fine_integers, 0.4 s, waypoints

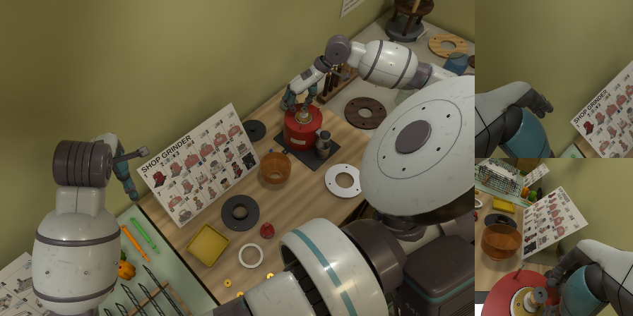R 695 -168 199, 0 4 -100, 25 97 4, 28, tips 22 33 153, 34 83 155, 9 79 153. L 520 480 508, 0 0 -100, -100 0 0, 119, tips 21 14 152, 30 -130 154, 6 -130 154. Base. Camera -4 361 1208, 51 -18 -85, -45 -89 -9
69487,-16778,19942,-3940,-31147,-679,2751,2161,3332,15334,3374,8345,15484,906,7901,15281,52032,47968,50759,22199,-22190,-40,11900,2136,1350,15194,2991,-12959,15360,575,-13010,15448,0,0,0

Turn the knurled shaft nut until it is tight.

64990,-18354,20098,-4029,-31226,-658,2889,2295,3390,15358,3316,8188,15461,847,8307,15487,51726,47963,50919,22208,-22199,6,11900,2136,1350,15194,2992,-12958,15360,575,-13009,15449,0,0,0
